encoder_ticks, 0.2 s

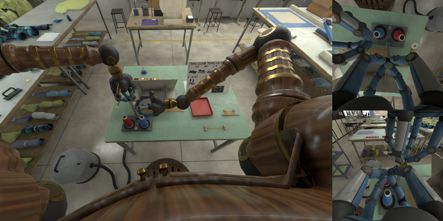R joints 38 97 -135 132 -60 -30 -91, 508 84 281, 27 91 -31, 62 -41 -67, 7, tips 0 -13 176, 14 -1 175, -1 13 175, -14 2 176. L joints 43 100 -100 119 94 -76 25, 583 133 301, -1 -1 -100, -65 76 0, 23, tips 0 23 177, 20 0 176, 1 -19 176, -22 0 176. Torso joints 413. Base. Head -11 58. Camera 105 -13 862, 51 -10 -85, -20 -98 0
2481,3148,514,3548,1368,1703,1012,7,0,-13,176,14,-1,175,-1,13,175,-14,2,176,2535,3185,908,3398,3122,1182,2332,23,0,23,177,20,0,176,1,-19,176,-22,0,176,413,0,0,2048,1918,2713

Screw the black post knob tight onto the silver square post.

2483,3149,514,3551,1367,1704,1012,0,0,-6,171,3,4,169,3,3,169,-1,-4,168,2533,3179,915,3395,3117,1165,2078,7,0,12,171,10,2,171,-1,-13,172,-8,4,170,412,0,0,2048,1917,2713
